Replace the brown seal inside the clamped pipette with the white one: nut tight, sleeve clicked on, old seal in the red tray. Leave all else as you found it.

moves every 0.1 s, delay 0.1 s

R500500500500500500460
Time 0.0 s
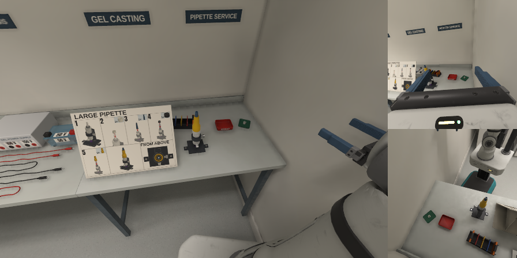C542 R595571331466507594594502534110e540515259

R495501503499500499460
R487503509497499498460
R476506517494498497468
R466509525492498496500
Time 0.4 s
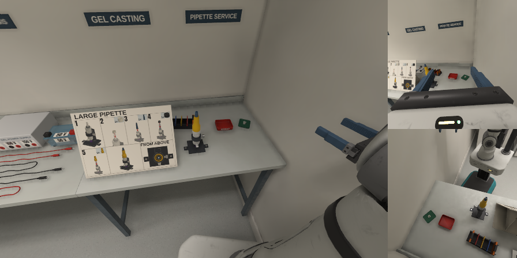C542 R591572334465510593594501535085e537515259

R459510529491498495500
R456510530490497494500
R456511531489497494500
R456511531489498494500
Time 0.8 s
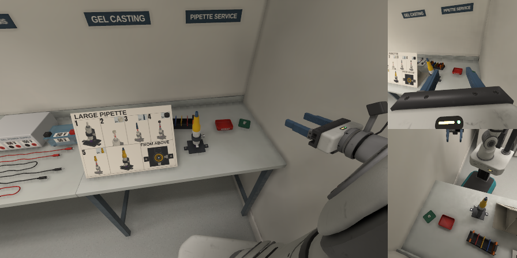C542 R574576347462526589592499539067e527516253

R456511531489498495500
R456510531489497495500
R456510532490497494500
R456511531490497494500
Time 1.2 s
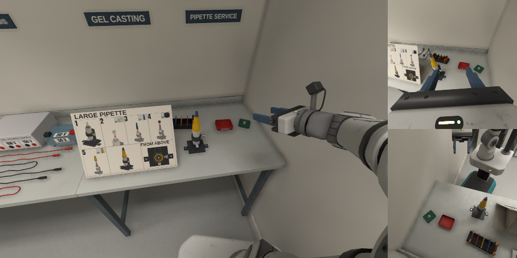C542 R555581361462544581590499543067e527517244

R456510531489497495500
R456510531489497495500
R456511532490497494500
R456511531490497494500
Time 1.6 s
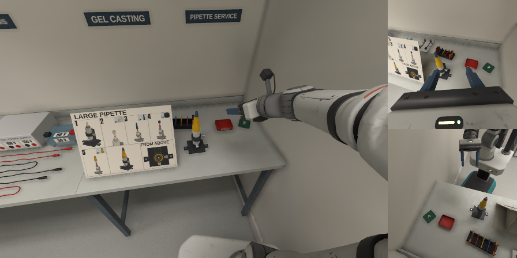C542 R536586374463559571588498547067e536516247

R456511531489498495500
R456511531489498495500
R457511531489497495500
R458513530490497495500
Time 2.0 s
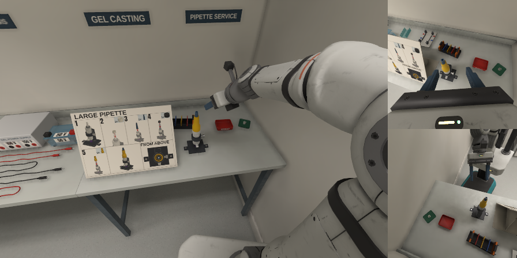C542 R517591388466573559586499551067e539515263

R464514526492498495500
R473513519494498496500
R484510511496499498500
R493508505498499500500
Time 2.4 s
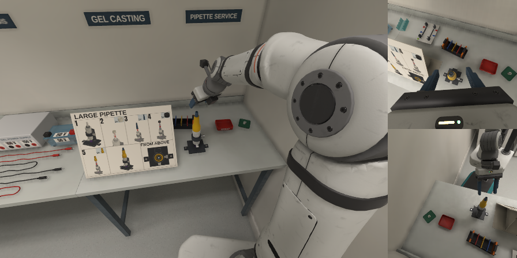C542 R503597397470582549584499554067e536517280

hold
R500501500
hold
hold
hold
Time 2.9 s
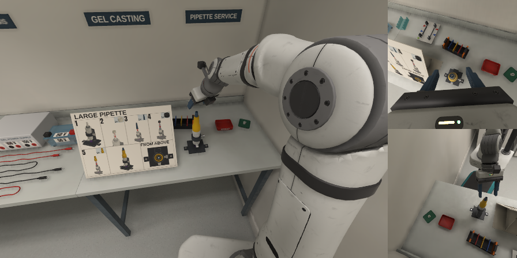C542 R502598398469582548584500554067e535518284

R500509499500500500487
R500520499
R499533500
R499542499
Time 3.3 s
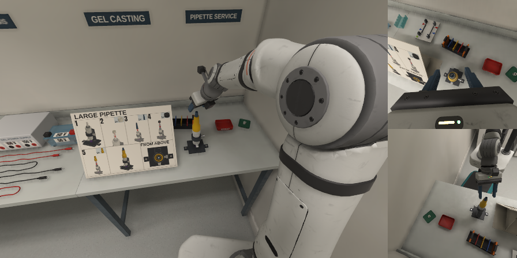C542 R502604398469582548584500554056e535518285

R499548499
R500547499
R500539499
R500528499
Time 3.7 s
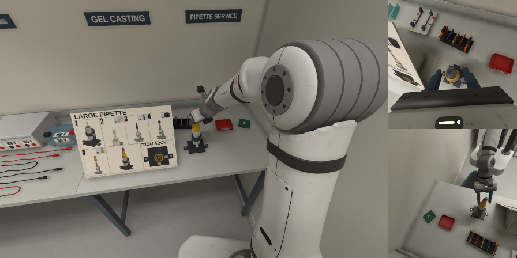C542 R502624397469582548584500554054e533521293

R500516499
R500508500
hold
hold
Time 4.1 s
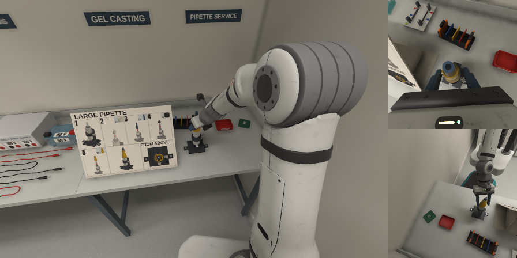C542 R502631397469582548584500554054e532523298

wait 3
R500500500500500500460
R500500500500500500460
R500500500500500500460
R500500500500500500460
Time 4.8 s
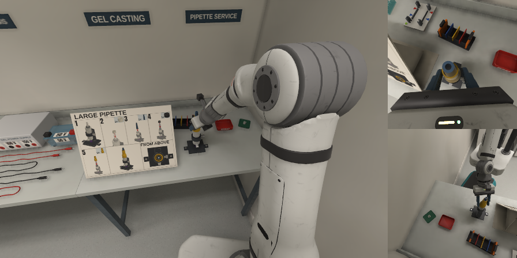C542 R502631397469582548584500554045e532523298

R500499500500500500490
R500499500500500500490
R500494500500500500490
R500484500
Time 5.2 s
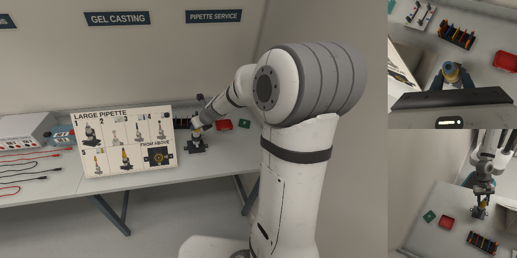C542 R502631397469582548584500554039e532523298

R500478499
R501488498
hold
R500501501
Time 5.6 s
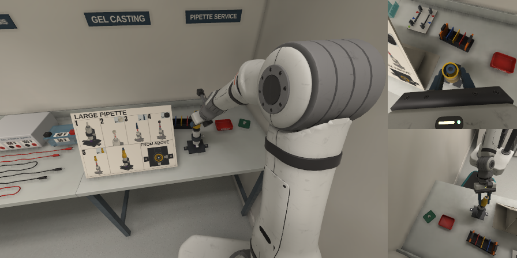C542 R502625397469582548584500554039e533522295

hold
hold
hold
R500490500
R500479500
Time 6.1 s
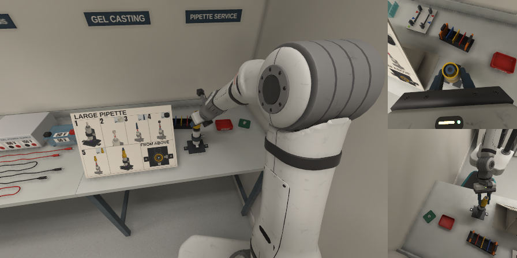C542 R502625397469582548584500554039e533522295

R500465499
R501456499
R503457499
R507465501500501500500
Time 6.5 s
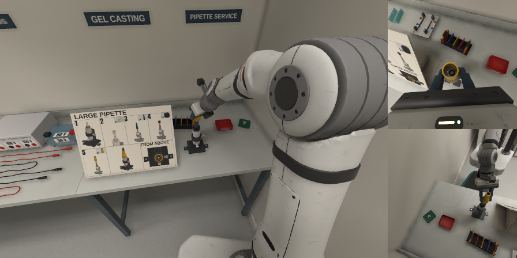C542 R502612397469582548584500554039e534519288

R521478503500503500500
R536490505500504500500
R547500506500505500500
R551509507500505499500
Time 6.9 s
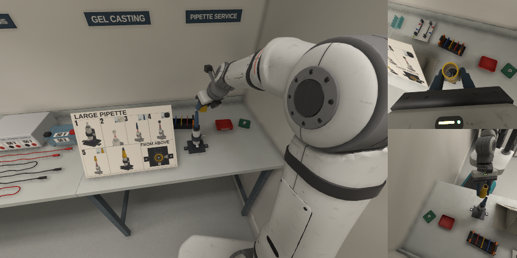C542 R510601398470582549586500551039e537518283

R547523506500505499500
R539535505500504499500
R529544504500503500500
R521549503500503500500
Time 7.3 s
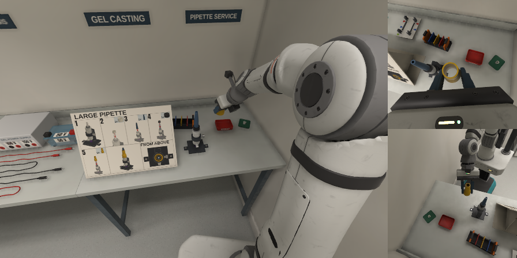C542 R530610401474582551589500546039e541519288

R514553502
R509554502
R507554501
R505553501500501500500
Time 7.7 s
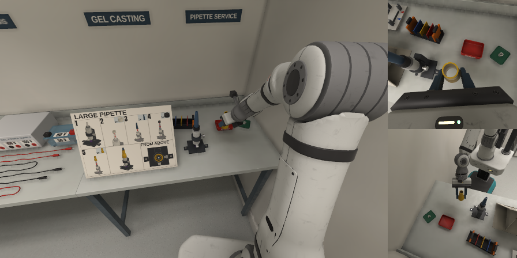C542 R537633402475582551590500543039e544524300

R502553500
R500550500
R500541500
R500529500
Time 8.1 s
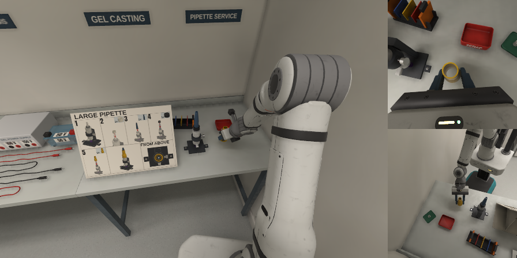C542 R538656402476583551591500542039e546532315

R500517500
R500509500
hold
hold
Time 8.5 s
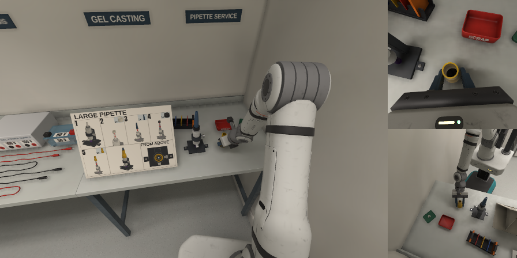C542 R539665402476582551591500542039e547537322

R500501500500500500518
hold
hold
hold
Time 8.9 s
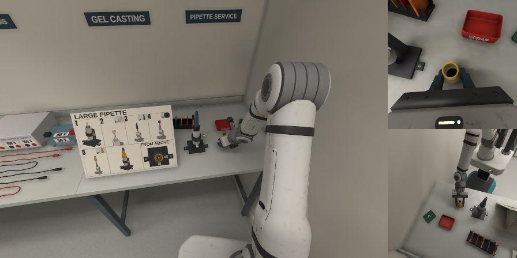C542 R539665402476582551591500542043e547537322

R499498500
hold
hold
hold
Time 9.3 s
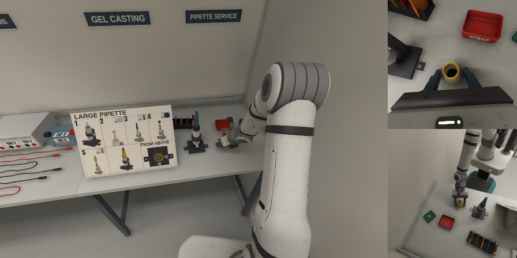C542 R538665402476582551591500542057e547537322

R500498500
R500490500
R500480500
R500466499
R499456499
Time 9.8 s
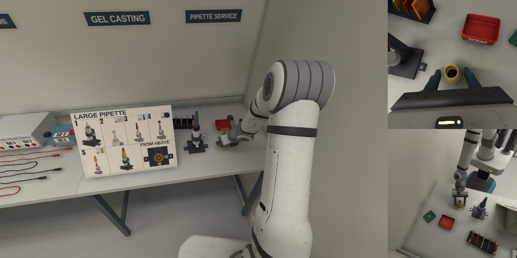C542 R538660402476582551591500542057e546535319

R496455497
R490460494500499500500
R477465488500497500500
R465467481500495500500
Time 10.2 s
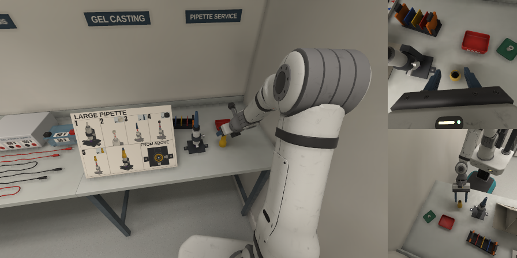C542 R536642401476582552590500543057e544527306

R457471477500494500500
R456474478500494500500
R456479484500495500500
R458483491500495501500
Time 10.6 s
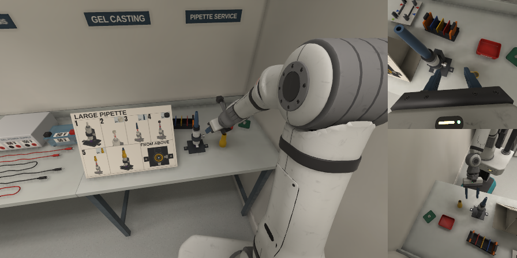C542 R519629392472582550587499550057e538520292

R466492505
R475501517
R483510519499499500500
R490513514
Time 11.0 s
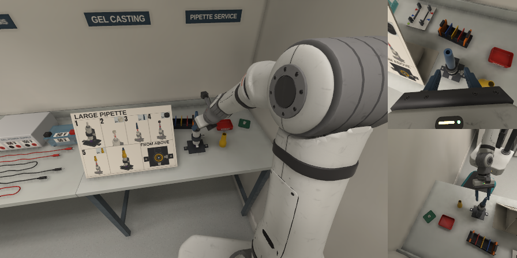C542 R504626393470582548584500554057e534520292

R495511508
R499507503
R500503500
hold
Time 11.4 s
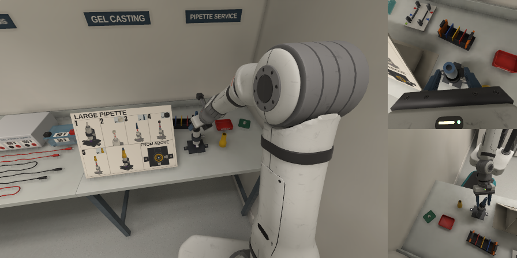C542 R502630397469582548584500554057e532523298

hold
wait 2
R500500500500500500460
R500500500500500500460
R500500500500500500460
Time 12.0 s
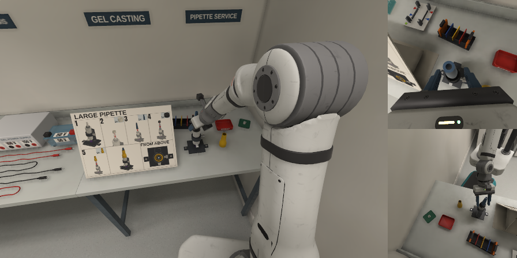C542 R502631397469582548584500554057e532523298

R500500499500500500460
R500500499500500500460
R500499500500499500465
R500499500500494500500
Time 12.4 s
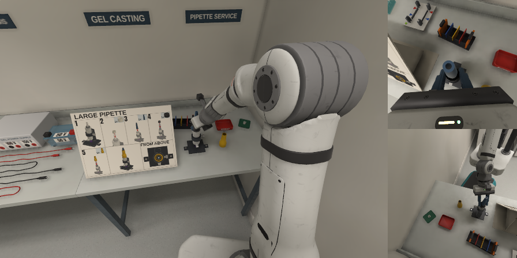C542 R502631397469582548584500554032e532523298

R499499499500488500500
R499499499500478500500
R499499498500466500500
R498499498500455500500
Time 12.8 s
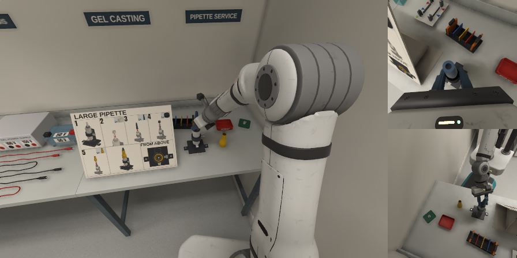C542 R501631397458582539568500573032e534524300

R499499497500447499500
R499499497501444500500
R500498496501443500500
R501498496501443500500
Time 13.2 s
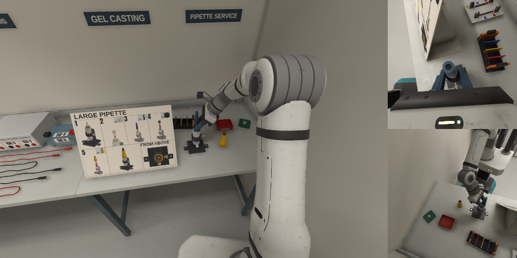C542 R501630395443582497496501600032e537532314

R501498496501443500500
R502498496501443500500
R503497496501444500500
R503497497501444500500
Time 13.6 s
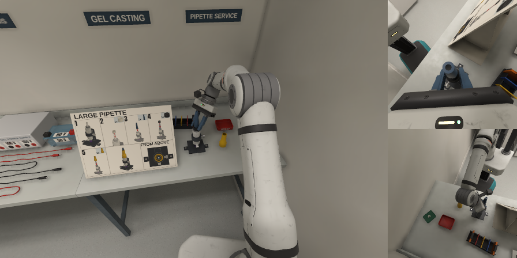C542 R502630394465582455421501562032e533547332

R504497497500445500500
R503497498500453500500
R503496498500464500500
R502496498500477500500
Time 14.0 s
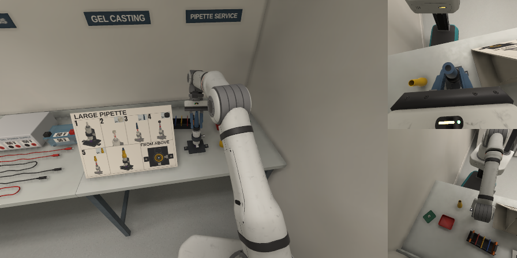C542 R503630394505582443400500492032e522558339

R502496498500487500500
hold
hold
R501496498499500500500
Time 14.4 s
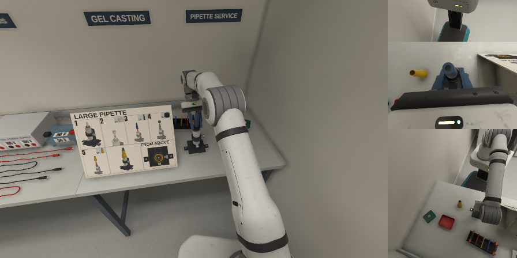C542 R503630394514582445403500475032e518558339

hold
hold
R500497499500500500513
R499498500500501500500
R498499500500504500500
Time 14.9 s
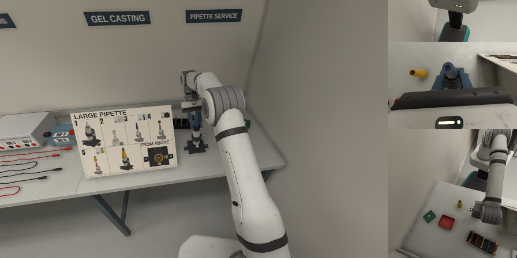C542 R503630394515582445403500474032e518559339

R498502501499507500500
R499501500499517500500
R499500499500528500500
R499500500501539501500
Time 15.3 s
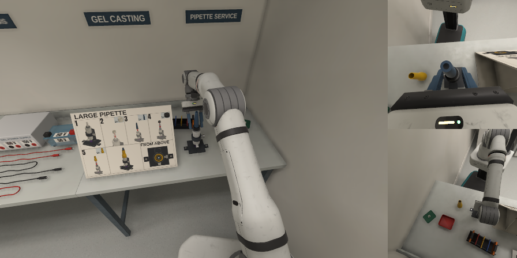C542 R502630395508582443401500487045e519559340

R499500501501546501500
R499500501500549501500
R498499501500549501500
R498499501500549501500
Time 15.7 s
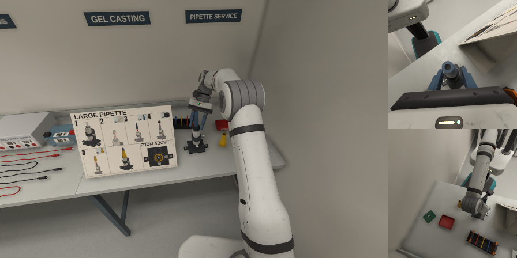C542 R501630395472582451413500550045e529552336

R499499501500549500500
R500499502500549500500
R500499502500549501500
R500500502501549501500
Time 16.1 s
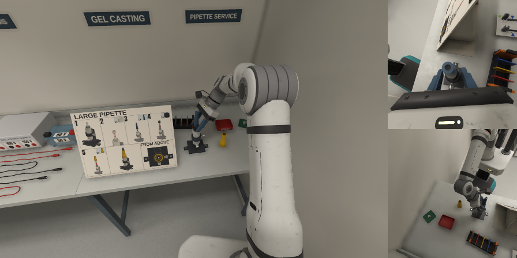C542 R501630396446582482470500595045e536538323

R500500502501549500500
R501499502500549500500
R502499502500547500500
R502500502500542500500
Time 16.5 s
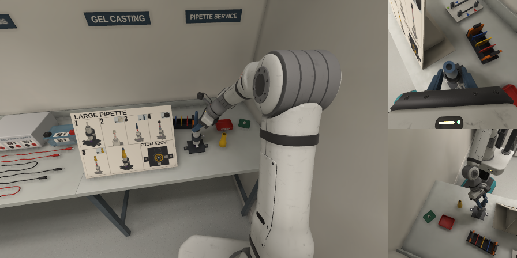C542 R501630397448582524542500591045e536527307

R501500501500534500500
R501500501500523500500
R500500500500513500500
R500499501500506500500
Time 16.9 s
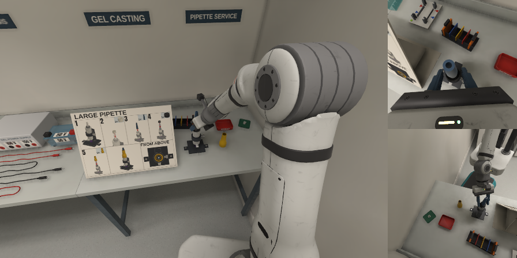C542 R502631397466582546581500559045e533523298

hold
hold
hold
R500500500500499500460
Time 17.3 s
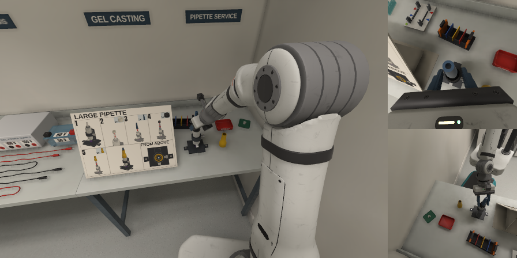C542 R502630397469582548584500554045e533523298

R500500500500498500460
R500500500500495500460
R499500499500489500464
R499500499500478499500
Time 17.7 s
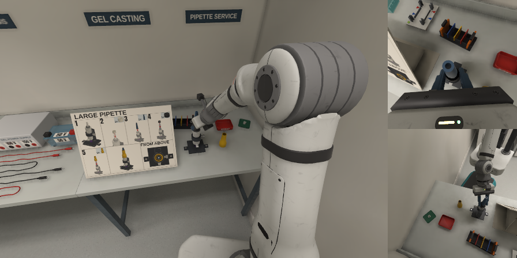C542 R502631397466582546581500559032e533523298

R499500499500467499500
R498500499501455499500
R499499498501447499500
R499499498501444499500
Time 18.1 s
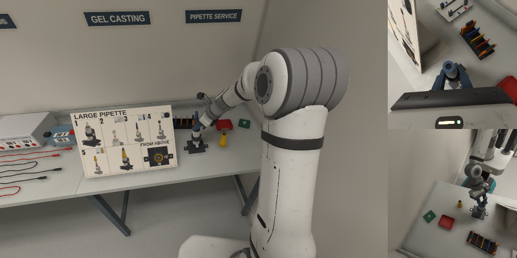C542 R501630396447582521537501593032e536527306

R499499498501444500500
R500499498501443500500
R500499498501443500500
R501498498501443500500
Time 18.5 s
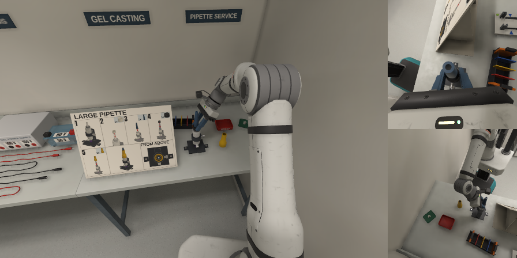C542 R501630395449582473454501589032e536539324

R501498499501444500500
R501498499501444500500
R501497499501445500500
R501497500500453500500
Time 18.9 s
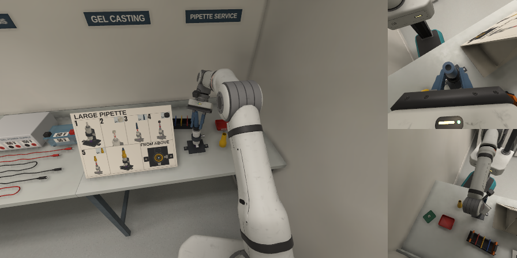C542 R502630394486582444403500525032e527554338

R500497500500464500500
R499497500500477500500
R499497500500487500500
R498497500500494500500
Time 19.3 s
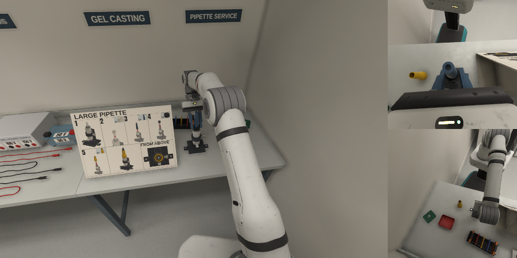C542 R503630394513582444402500478032e518559340

hold
R498497500
hold
R498497500501500500513
R498498500
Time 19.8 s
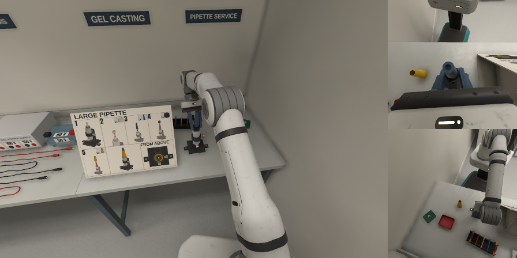C542 R503630394515582444403500474032e518559340

R498499500500501500500
R499501500500503500500
R500501500500507500500
R500500500500517500500
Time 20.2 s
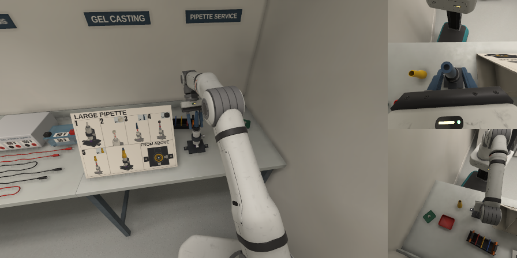C542 R502630395513582444403500477045e518559340

R499500500500528500500
R499500501500539500500
R498499500500546501500
R499500500501549501500
